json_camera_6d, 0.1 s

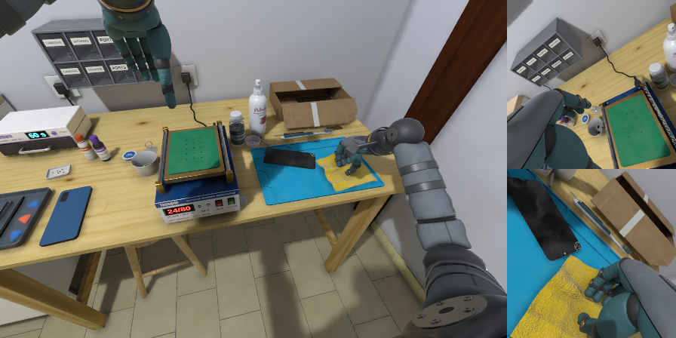R 275 -4 652, 5 70 72, -28 -68 68, 24, tips 16 30 123, 21 68 125, 4 69 125, -12 68 122, -28 70 110. L -152 -144 376, 0 71 70, 40 65 -65, 96, tips 15 12 123, 21 -106 124, 4 -106 125, -13 -107 122, -28 -104 102. Camera 1224, 0 -71 -71
{"right": {"position": [0.275, -0.004, 0.652], "rotation": [-0.958, 0.234, -0.165, -0.282, -0.679, 0.678], "gripper": 0.024, "thumb": [0.016, 0.030, 0.123], "index": [0.021, 0.068, 0.125], "middle": [0.004, 0.069, 0.125], "ring": [-0.012, 0.068, 0.122], "little": [-0.028, 0.070, 0.110]}, "left": {"position": [-0.152, -0.144, 0.376], "rotation": [0.917, -0.280, 0.283, 0.398, 0.647, -0.651], "gripper": 0.096, "thumb": [0.015, 0.012, 0.123], "index": [0.021, -0.106, 0.124], "middle": [0.004, -0.106, 0.125], "ring": [-0.013, -0.107, 0.122], "little": [-0.028, -0.104, 0.102]}}

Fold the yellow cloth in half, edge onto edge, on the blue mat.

{"right": {"position": [0.275, -0.002, 0.652], "rotation": [-0.958, 0.235, -0.165, -0.283, -0.674, 0.683], "gripper": 0.030, "thumb": [0.015, 0.025, 0.124], "index": [0.021, 0.069, 0.126], "middle": [0.004, 0.069, 0.125], "ring": [-0.012, 0.070, 0.122], "little": [-0.028, 0.072, 0.110]}, "left": {"position": [-0.152, -0.144, 0.376], "rotation": [0.917, -0.281, 0.282, 0.398, 0.647, -0.650], "gripper": 0.096, "thumb": [0.015, 0.012, 0.123], "index": [0.021, -0.106, 0.124], "middle": [0.004, -0.106, 0.125], "ring": [-0.013, -0.107, 0.122], "little": [-0.028, -0.104, 0.102]}}
